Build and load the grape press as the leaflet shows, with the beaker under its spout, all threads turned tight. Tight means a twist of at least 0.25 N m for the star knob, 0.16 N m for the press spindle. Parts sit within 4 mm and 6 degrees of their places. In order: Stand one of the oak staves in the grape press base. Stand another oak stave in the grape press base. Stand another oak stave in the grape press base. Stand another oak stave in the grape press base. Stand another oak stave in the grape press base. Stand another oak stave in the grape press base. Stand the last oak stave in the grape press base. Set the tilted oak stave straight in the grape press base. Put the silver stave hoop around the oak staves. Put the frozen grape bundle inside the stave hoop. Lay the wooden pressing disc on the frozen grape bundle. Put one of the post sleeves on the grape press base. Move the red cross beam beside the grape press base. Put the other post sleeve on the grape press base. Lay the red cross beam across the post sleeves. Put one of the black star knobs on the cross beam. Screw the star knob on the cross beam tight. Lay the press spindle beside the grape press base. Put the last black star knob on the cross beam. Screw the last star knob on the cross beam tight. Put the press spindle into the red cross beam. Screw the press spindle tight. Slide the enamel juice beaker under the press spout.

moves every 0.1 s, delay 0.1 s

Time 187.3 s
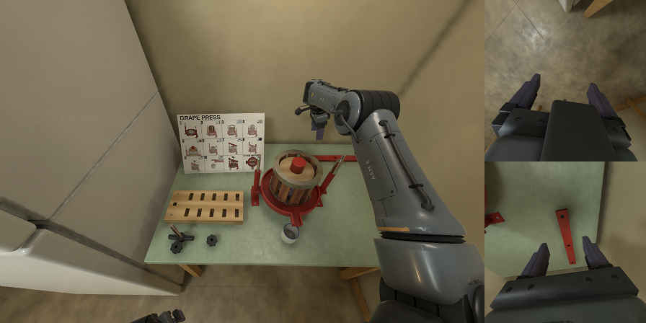C547 R591625413526597500500500600064e565546330 L437694238500600500574500568094e484655163 E458547

R500520500e500520500 L500519500e500520500
R500521500e500520500 L500520500e500520500
R500520500e500520500 L500520500e500520500
R500519500e500520500 L500519500e500520500
R500519500e500520500 L500519500e500520501
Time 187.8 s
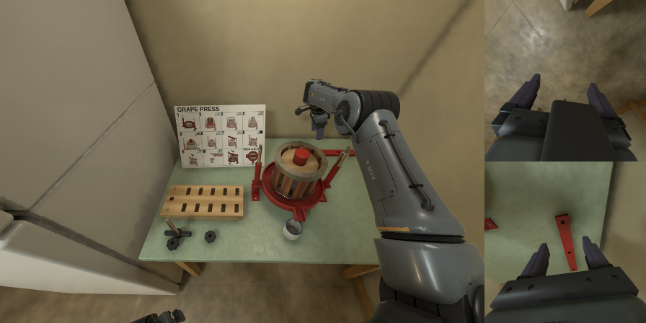C547 R591624413526597500500500600064e566546331 L437694238500600500574500568094e484655163 E458547

R500520500e500520500 L500520500e500520500
R500520500e500520500 L500520500e500520500
R500520500e500520500 L500520500e500520500
R500520500e500520500 L500520500e500520500
R500519500e500519500 L500519500e500520500
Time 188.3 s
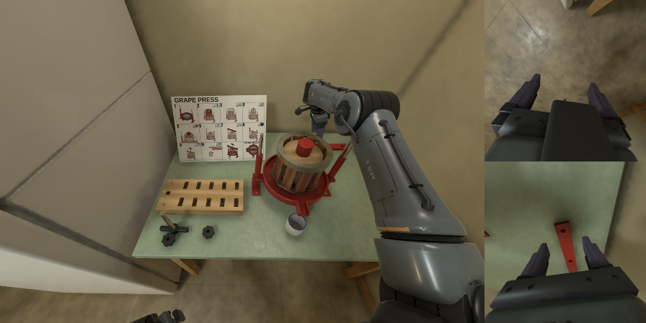C547 R591624413526597500500500600064e565546331 L437693238500600500574500568094e484655163 E458547

R500517500e500518499 L500517500e500520501
R500512500e499516499 L500512500e501519502
R500507500e500510500 L500507500e501512502
hold
L500501501
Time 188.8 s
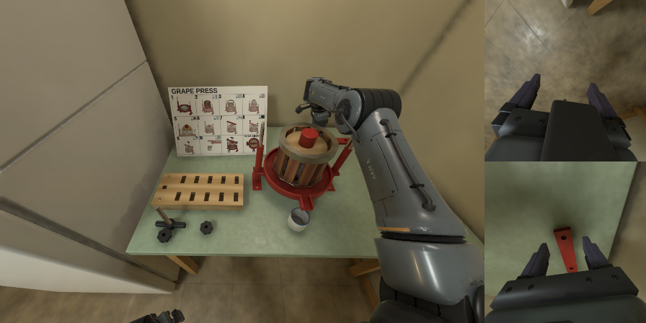C547 R591622413526597500500500600064e565546330 L437691238500600500574500568094e485656164 E458547

hold
hold
hold
R506496498
R511492497
R508494498
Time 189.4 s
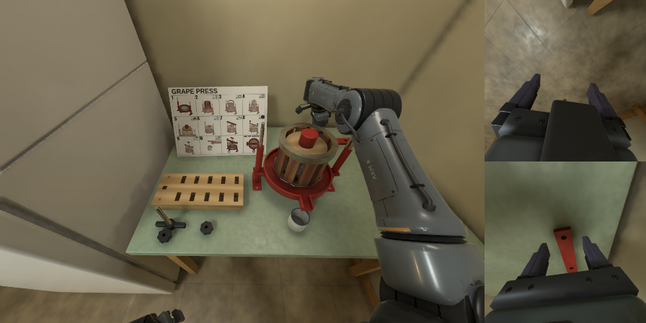C547 R592622413526597500500500600064e566546330 L437692238500600500574500568094e485656164 E458547

R503498499
hold
hold
hold
R500500500
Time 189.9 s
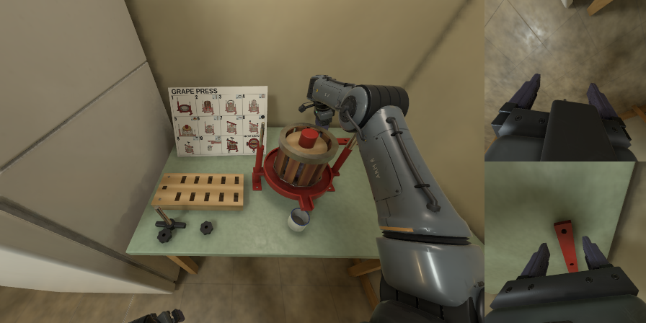C547 R594620412526597500500500600064e567544330 L437692238500600500574500568094e484656164 E458547

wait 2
R499512500
R499524500
R500529499
R499527499
R499521500
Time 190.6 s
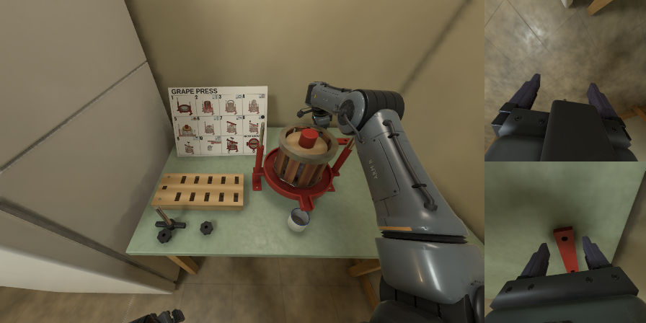C547 R594628412526597500500500600064e568548331 L437692238500600500574500568094e484656164 E458547

R500514500
R499507501
hold
R500500500
R500500500500500500460
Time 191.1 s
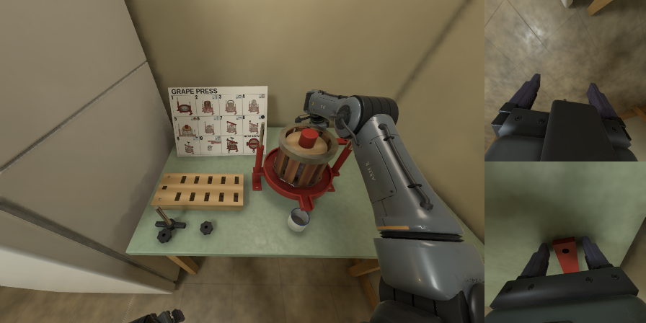C547 R594635412526597500500500600064e568551331 L437692238500600500574500568094e484656164 E458547

R501500500500500500460
R500500500500500500460
hold
hold
R500500500500500500460
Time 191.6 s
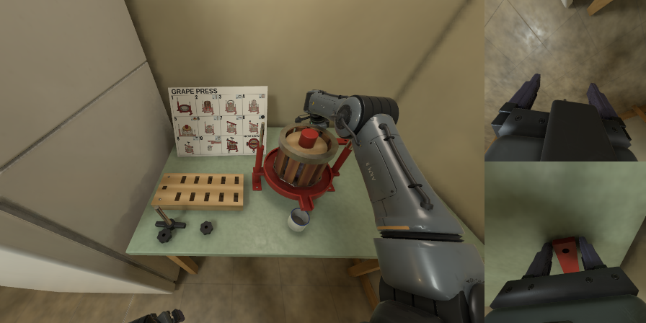C547 R594635412526597500500500600046e568551331 L437692238500600500574500568094e484656164 E458547

R500500500500500500460
hold
R501500499
R505500492
R509500484
R511500480
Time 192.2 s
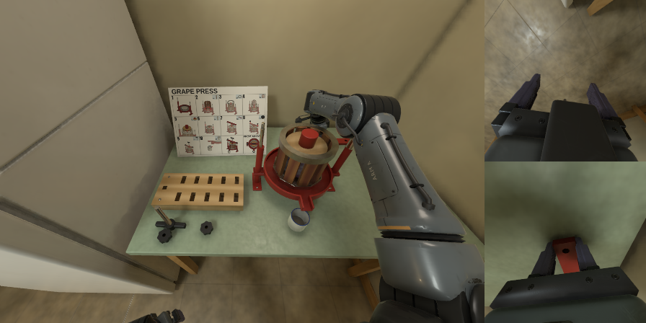C547 R595635411526597500499500600040e569549331 L437692238500600500574500568094e485656164 E458547

R510500481
R507500485
R504500491
R502500496
hold
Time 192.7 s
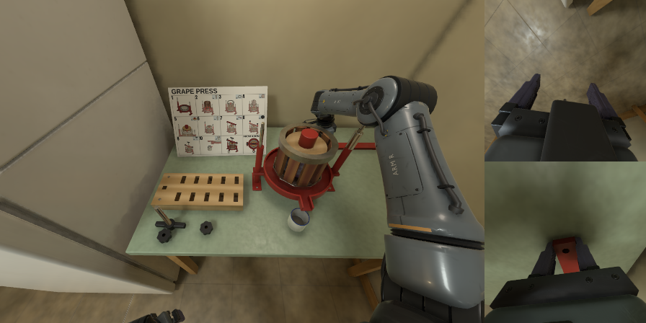C547 R599635402526597500500500600040e575540327 L437692238500600500574500568094e485656164 E458547

hold
R500500499500501500524
hold
hold
hold
hold
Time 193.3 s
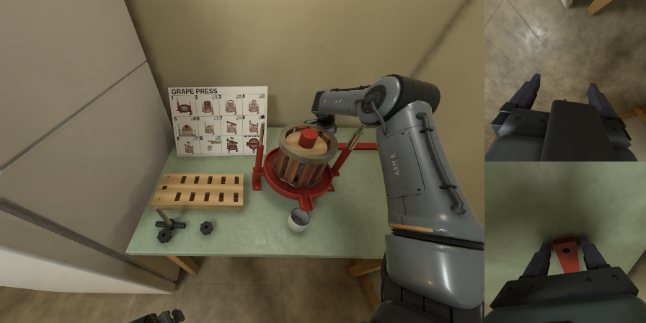C547 R599635402526596500500500600064e575540327 L437692238500600500574500568094e484656164 E458547

hold
R501498501
R504485500500500501500e506495497
R509473500500500502500
R524477500500500505500
R540487499500500508500
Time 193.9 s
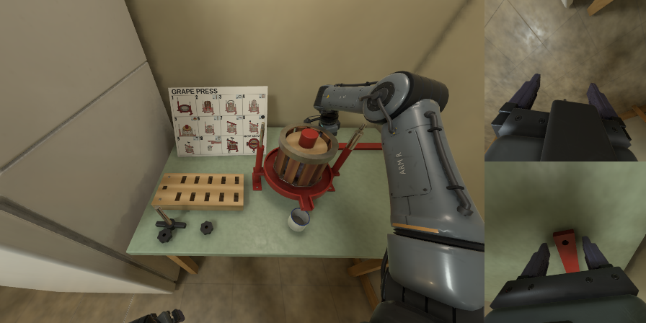C547 R601629402525597500500500600064e578537326 L437692238500600500574500568094e485656164 E458547

R547492498500500509500
R547492499500500509500
R544493499500500509500
R540493499500500509500
R533494499500500507500
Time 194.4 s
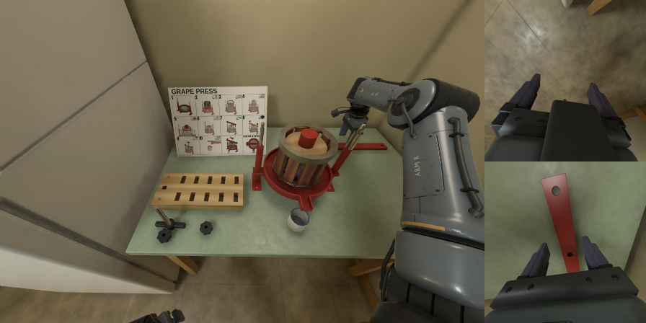C547 R624624402509600500500500600064e592542324 L437692238500600500574500568094e484656164 E458547

R526496500500500505500
R516498500
R508499500501501501500
R503500500
R501500500500500500500
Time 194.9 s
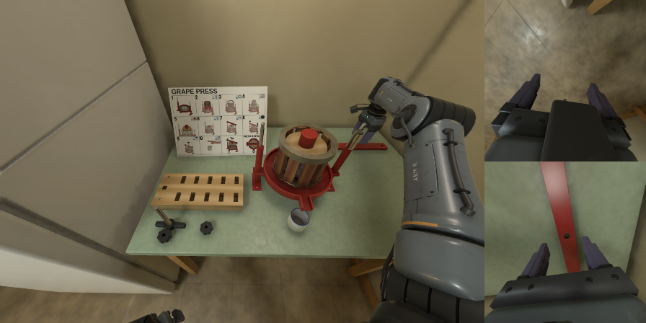C547 R637621402500600500501500600064e598549324 L437692238500600500574500568094e484656164 E458547

hold
hold
hold
R499512502500499500500
R499523503
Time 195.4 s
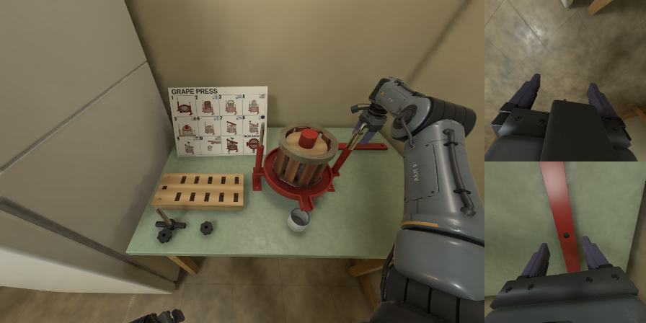C547 R637622402500600500501500600064e598549324 L437692238500600500574500568094e484656164 E458547

R499528502
R500527501
R500522500
R500514500
R500507501
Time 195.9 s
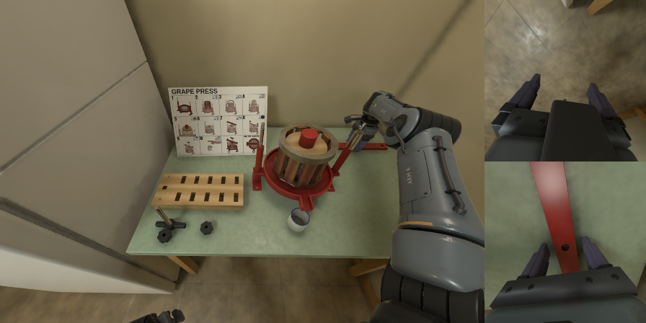C547 R636635403500600500500500600064e599556325 L437692238500600500574500568094e484656164 E458547

hold
R500500500
R500500500500500500460
R500500500500500500460
R500500500500500500460
hold
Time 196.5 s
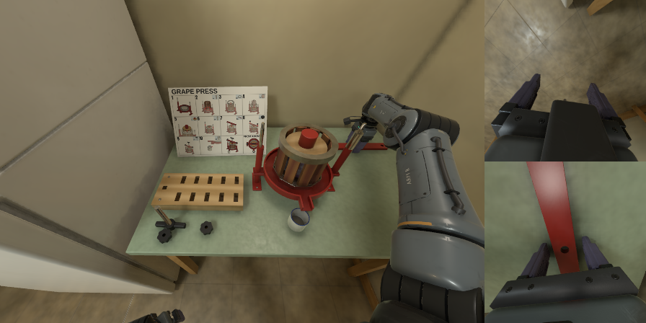C547 R636637403500600500500500600064e599557325 L437692238500600500574500568094e484656164 E458547

hold
R500500500500500500460
R500500500500500500460
hold
R500498499
R496489490500502500500e502483495
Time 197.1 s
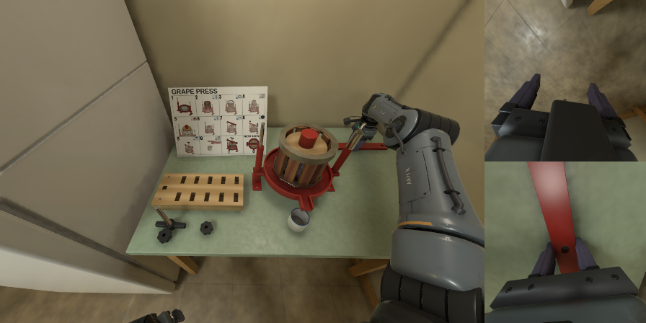C547 R636637403500600500500500600040e599557325 L437692238500600500574500568094e484656164 E458547

R492481481500505500500
R489482474500506500500
R488488469500507500500
R490493472500506500500
R493496480499504501500
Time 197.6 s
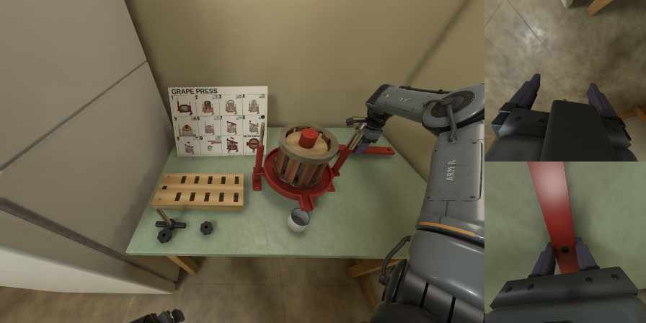C547 R632630390500600501510499599040e605541317 L437692238500600500574500568094e485656164 E458547

R496497490
R498496498500501500500
hold
hold
hold
